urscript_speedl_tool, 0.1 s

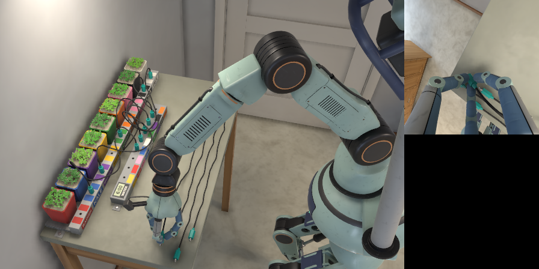R -109 1013 546, -9 93 -35, 23 36 91, 10, tips 0 -14 144, 12 6 144, -11 6 144. Base. Camera 1909, 0 74 67, 100 0 0

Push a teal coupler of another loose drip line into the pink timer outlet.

speedl(in_tool([0.000, 0.000, 0.000, 0.00, 0.00, 0.00]), a=5)
rq_move(255)
set_thumb([0.000, 0.011, 0.000])
set_index([-0.011, -0.010, -0.011])
set_middle([0.010, 0.000, 0.000])
set_base([0.000, 0.000, 0.00])
